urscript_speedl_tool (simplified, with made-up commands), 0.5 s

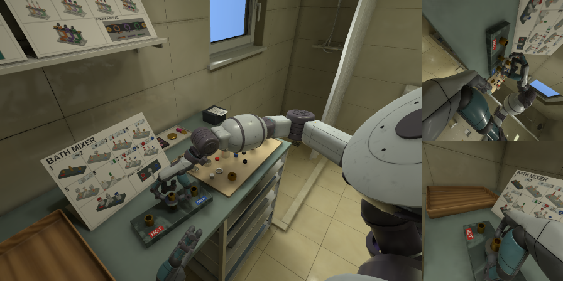R -152 626 535, -4 94 -34, -100 -4 1, 28, tips 25 25 134, 24 92 135, 9 55 78. L -59 532 334, 51 -52 68, 4 -78 -63, 119, tips 21 14 152, 30 -130 154, 6 -130 154. Base. Camera 1504, -1 56 83, 100 1 0

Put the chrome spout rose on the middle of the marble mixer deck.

right: speedl(in_tool([-0.023, -0.003, 0.064, 0.00, 0.00, 0.00]), a=5)
right: rq_move(227)
right: set_thumb([0.000, 0.000, 0.000])
right: set_index([0.000, 0.000, 0.000])
right: set_middle([0.000, 0.000, 0.000])
left: speedl(in_tool([0.000, 0.000, 0.000, 0.00, 0.00, 0.00]), a=5)
left: rq_move(0)
left: set_thumb([0.000, 0.000, 0.000])
left: set_index([0.000, 0.000, 0.000])
left: set_middle([0.000, 0.000, 0.000])
set_base([0.000, 0.000, 0.000])
